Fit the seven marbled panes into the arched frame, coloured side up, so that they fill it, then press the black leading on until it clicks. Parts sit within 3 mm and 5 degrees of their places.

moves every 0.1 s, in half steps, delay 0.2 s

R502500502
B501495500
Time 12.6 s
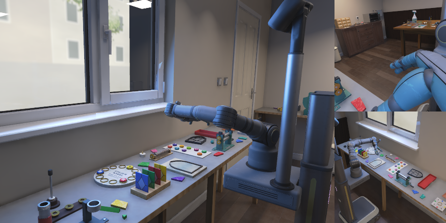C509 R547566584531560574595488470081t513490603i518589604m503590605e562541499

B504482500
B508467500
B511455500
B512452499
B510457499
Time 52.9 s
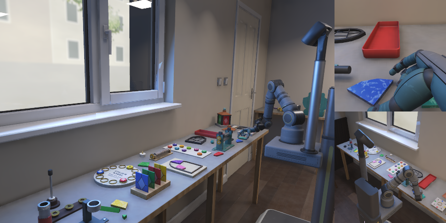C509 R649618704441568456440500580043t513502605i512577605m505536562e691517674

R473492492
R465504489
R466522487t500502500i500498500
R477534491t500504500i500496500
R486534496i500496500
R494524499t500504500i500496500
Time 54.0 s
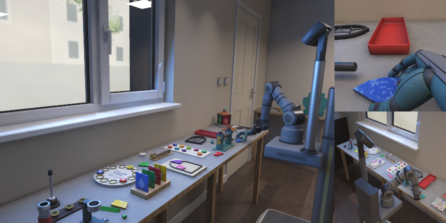C509 R643623702441568456440500580034t513507605i512570605m505536562e687520677

Rt500501500i500498500
Rt499507499i500494499m500500499
Rt500512499i501489498m500500497
Rt500514499i501487498
R500484502t500515499i501485498m500500497
R498458502t500515498m500500497
R485424506t501515498
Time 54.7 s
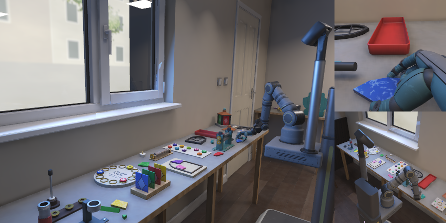C509 R643623702441568456440500580029t513510605i513565605m505536559e688520676

R466396513498498502500m500500497
R438384525495494503500
R407390539495490505500
R382408548495484507500m500500498
R361430553495480509500
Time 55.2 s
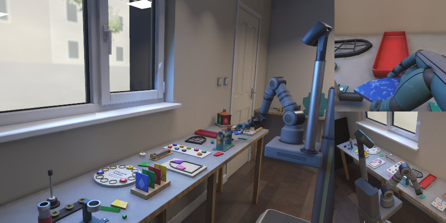C509 R634604705442567454438500578029t513510605i512565605m505536556e690510665

R348452547493476507500
R339472537493474507500m500501499
R340492513497468504500
R350514486502464500500
R378530462507462497500
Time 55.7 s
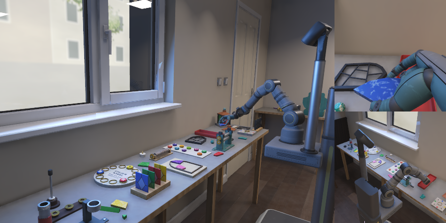C509 R604594713449562441425501566029t513510605i512565605m505537553e679519671

R417542446509464495500
R455540449509474495500
R481526467507484497500
R494512485
hold
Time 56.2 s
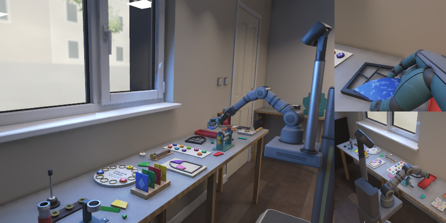C509 R588601704464567434412500548029t513510605i512565605m505537553e669529673

hold
hold
hold
B500504500
B501511500
B502519500
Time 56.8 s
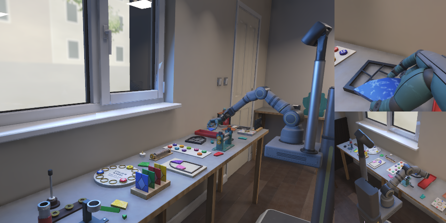C509 R588601703465567434412500547029t513510605i512565605m505537553e669529673

B503527500
B503534500
B504541500
B505548500
B505554500
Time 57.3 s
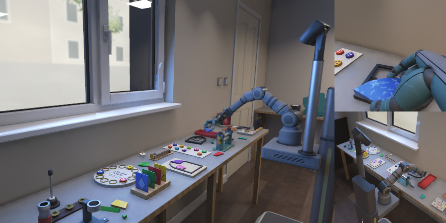C509 R577601692465567434412500547029t513510605i512565605m505537553e658529661

B505558500
B506562500
B507566501
R498500500 B507570501
B507572500
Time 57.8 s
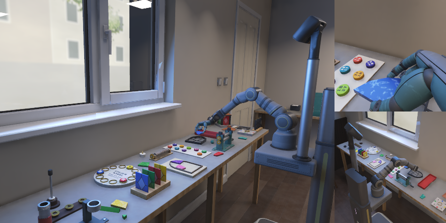C509 R556601668465567434412500547029t513510605i512565605m505537553e637529638

B507573500
B507573500
B507572500
B507570500
B506568500
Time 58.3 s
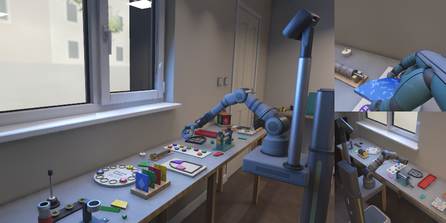C509 R529601639465567434412500547029t513510605i512565605m505537553e611529609

B506565500
B506560500
B506555501
B505550501
B504544500
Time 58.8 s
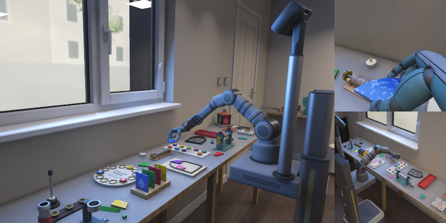C509 R507601614465567434412500547029t513510605i512565605m505537553e588529584

B503537500
B503530500
Rt500514498m500501499 B502523500
B501515500
B501507500
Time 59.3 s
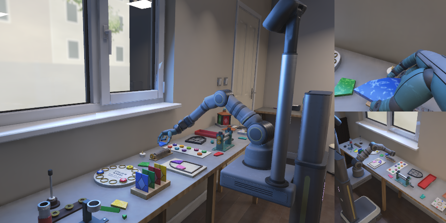C509 R494601600466567434412500547029t513510604i512565605m505538553e576529570

hold
hold
hold
hold
hold
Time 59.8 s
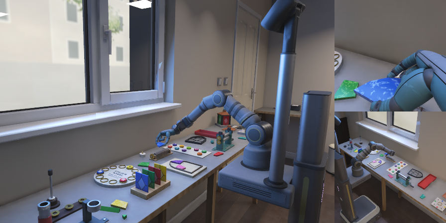C509 R493601599465567434412500547030t512510604i512565605m505538552e574529569

R515500480496498501500
R530502458493494503500
R549508426491488505500
R562512406491482507500
R570522393495478503500
R571530389500478500500
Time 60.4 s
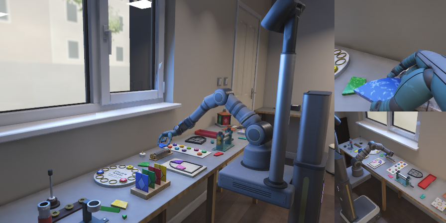C509 R498602592467564431410500543030t512510604i512565605m505538552e577524567

R563542400507480497500
R550550418509484495500
R534552446
R521548469505494497500
R510532487
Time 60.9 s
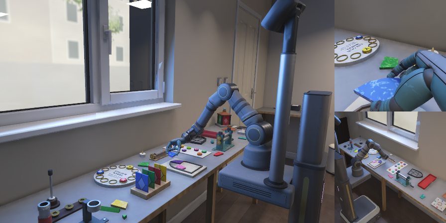C509 R510609573475565428405500532030t512510604i512565605m505538552e580519564

hold
hold
hold
hold
R500506498
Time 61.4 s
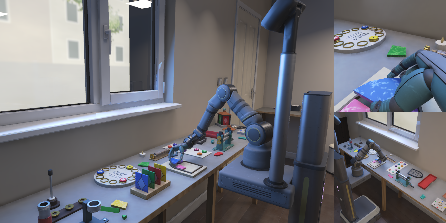C509 R513615569478567429405500530030t512510604i512565605m505538552e579521565

R501510496500500502500
R501514496
R500514498t501511499i502489498
R500512500t500504500i500496500
Rt500499500i500501500
R502504500t500499500
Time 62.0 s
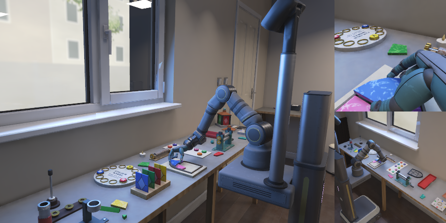C509 R513618568477567429405500530030t512509604i513566605m505538552e578523566

Rt500498500i500502500
Rt500498500i500502500
Rt500496500i500506500m500499501
Rt500498500i500504500m500499505
Rt501500500m500498506
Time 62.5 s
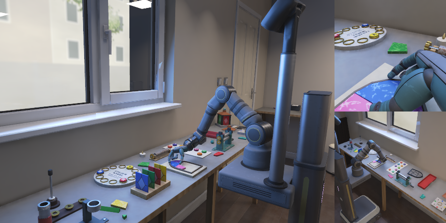C509 R513618568477567429405499530035t512506604i512570606m505538553e578523566

Rm500499506
Rm500500505
R502484502m500500504
R503458505
R516426512498500502500t500501500
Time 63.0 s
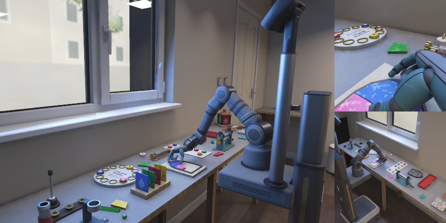C509 R513618568477567429405500530036t513506604i512572606m505536561e578523566

R538400528492504503500t500506500i501495500m500500499
R568396548487508506500t500502500i501499500m500500501
R597412569481516507500t500503500i501497500m500501500
R619442584481520507500t499500500i500500499m500500501
R632470592485524504500i499500500
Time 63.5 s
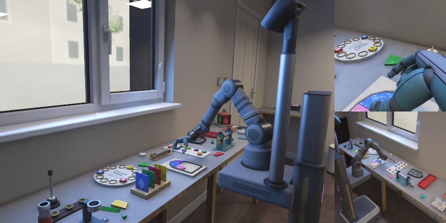C509 R522600575473562426406499534032t513509604i513570606m505536562e587513561

R638494595496524501500
R638512593507526495500
R636524590518526488500
R633534588529526480500
R627538585538526473500t501500500
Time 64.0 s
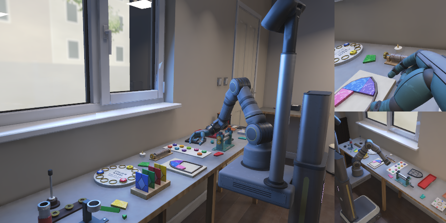C509 R549598595460561432414499550031t512509605i512570606m505536563e597513565

R620542580545524466500
R610546575548522460500
R601548569551520455500
R592546562549518455500
R579544552545516456500
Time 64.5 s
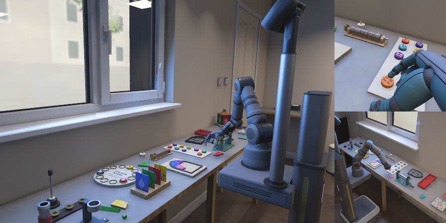C509 R573608612467586461423500564031t513509605i512570606m505536563e601511565

R563540541535512465500
R546538531526508473500
R531530521516506484500
hold
R507508505
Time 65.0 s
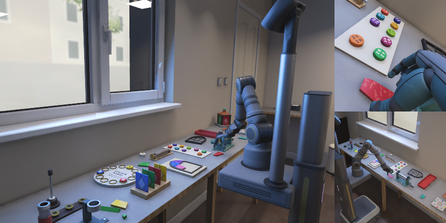C509 R587617622486598486429500570031t513509605i512570606m505536563e602511564

R500502502500500498500
hold
hold
R492506503
R483512506t500503500i501498500
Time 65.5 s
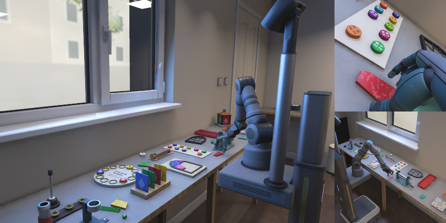C509 R588618623488598488430500571031t513509605i512570606m505536563e602511565

R483524506500498500500t500505500i501496500
R489532505
R496528501t500504500i500495500
Rt500504500i500495500
Rt500504500i500495500
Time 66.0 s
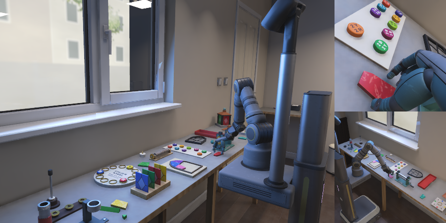C509 R585622623488598487429500570025t513514605i513565606m505536563e601514568

Rt500504500i500494500
Rt500504500i500494500
Rt500501500i500498500
Rt500506499i501494499m500500499
Rt500511497i501489497m500500497
Rt500514497i501486496
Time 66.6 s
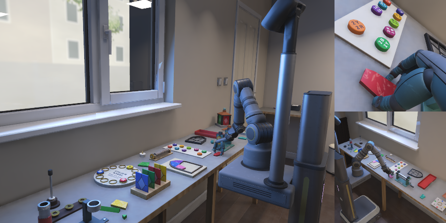C509 R585623623488598488429500570020t513517605i513560606m505536563e600514569

Rt501513497m500500497
R495486495t501515497i502486497m500500497
R488462488
R476432486m500500497
R462408495
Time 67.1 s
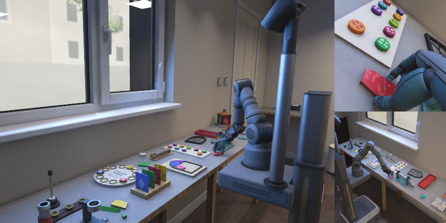C509 R585622623488598488429500570018t513518604i513559605m505536558e601513567

R459416518
R465452547i501486496m500500498
R476484555
R488502541
R495502520m500501498
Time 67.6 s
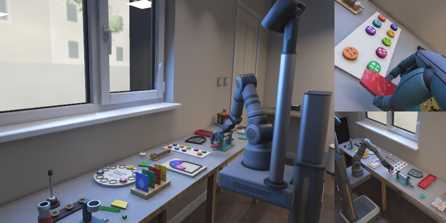C509 R578608625488598488429500570017t513518604i513559606m505537555e600509560

hold
hold
hold
B500503500
B500510500
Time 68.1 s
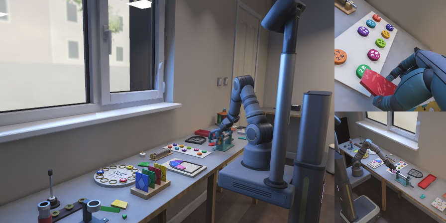C509 R577609629488598487429500570018t513518604i512559605m505538553e599510562

B500521500
B500532500
B500543500
B499551500
B499558500
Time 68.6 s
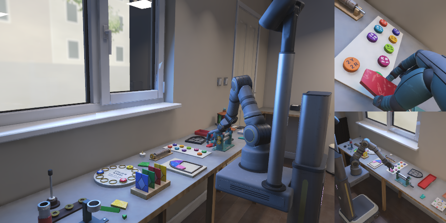C509 R570609619488598487429500570018t513518604i512559605m505538553e591510552

B500563500
B500567500
B500569501
B499568501
B499565500
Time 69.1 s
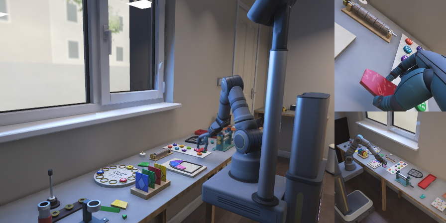C509 R552609595488598487429500570018t513518604i512559605m505538553e576510530

B500560500
B500554500
B500547500
B500538500
B500527500
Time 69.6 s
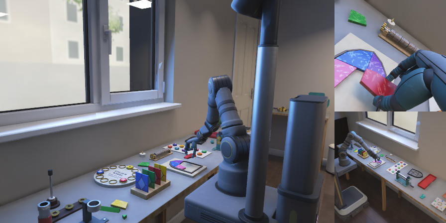C509 R531609567488598488429500570018t513518604i512559605m505538553e553510500

B500515500
hold
hold
hold
hold
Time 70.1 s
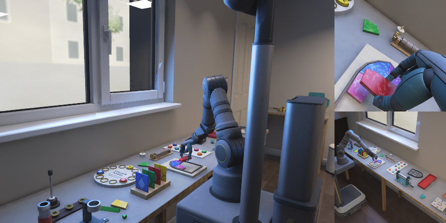C509 R527609561488598487429500570018t513518604i512559605m505538553e549510494

R502480498495502505500
R507464497488508512500
R513456492476516525500
R518462484466522538500
R521472479461528549500
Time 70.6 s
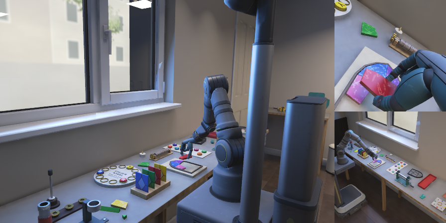C509 R527604560481597483432500573018t513518604i512559605m505538553e550509492

R524480475459534557500
R524484475461540561500
R526488473465542562500
R524492475471546560500
R522494477478552557500
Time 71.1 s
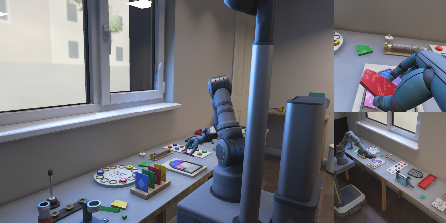C509 R531599555442574468451500587018t513518604i512559605m505538553e555511497

R519498481485560550500
R518498486490566541500
R514500498497572522500
R507504507498574502500
R501508518495572477500
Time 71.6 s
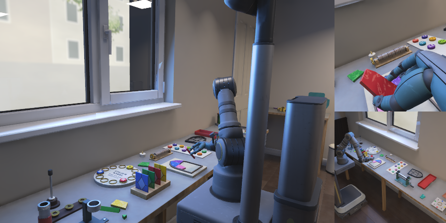C509 R534598552412547493492499600018t513518604i512559605m505538553e559510497

R498510526492568460500
R495512534485560449500
R492512539478554442500
R489514537473544446500
R485516532471536449500
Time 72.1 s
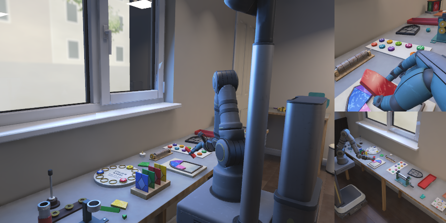C509 R535600559432568529538499592018t513518604i512559605m505538553e555503482

R486520530470530455500e415512488
R486524530468526459500
R483522534469522461500
R480516540473520462500
R480518544477518462500e307632478
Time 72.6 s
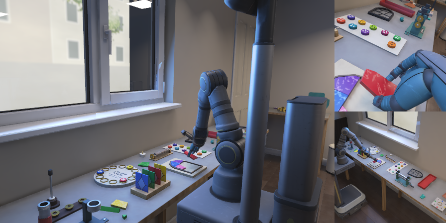C509 R535607565465591522559503581018t513518604i512559605m505538553e537507479

R482526538481516467500e357628494
R490540525485512478500
R498540512492508487500
R501528504
hold
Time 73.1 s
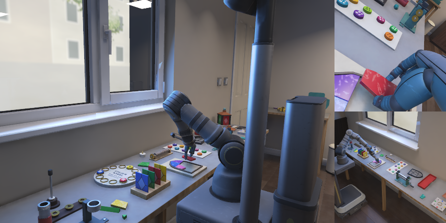C509 R532613571486598512567500574018t513518604i512559605m505538553e509528478

hold
hold
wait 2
R500508502
R500516502498498500500t501511498i502489498
R500518502t500504499i500496499
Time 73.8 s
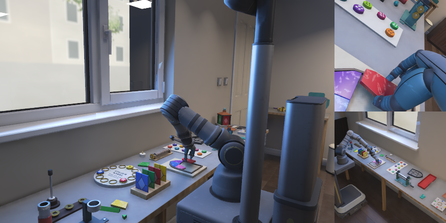C509 R533615571487598512567500574018t513518604i512559605m505538553e508530478

Rt500499500i500501500
R500506500500500500500t500499500i500501500
Rt500498500i500502500
Rt500498500i500502500
Rt500496500i500504500
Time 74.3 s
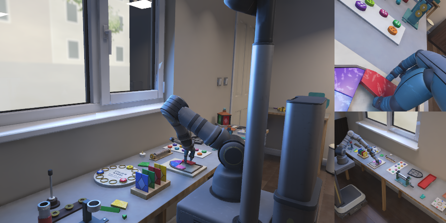C509 R533618571488599511567500574021t513516605i512561606m505538553e508531479

Rt500497500m500499503
Rt500499500m500499506
Rm500499507
Rm500500505
R492488497502498502500m500500504
